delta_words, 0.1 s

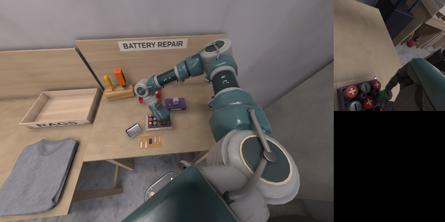R -20 567 320, 0 100 -1, 77 -1 -64, 7, tips 15 32 124, 15 64 125, 7 45 63, -10 42 56, -22 42 51. Base. Head -35 56. Camera 652, 0 83 55, 100 0 0

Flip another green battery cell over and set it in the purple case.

R down 4 near 2 tipaway 0 close 7t501512496i502488496m500499500r500500500l501499500 B500500500 E501500
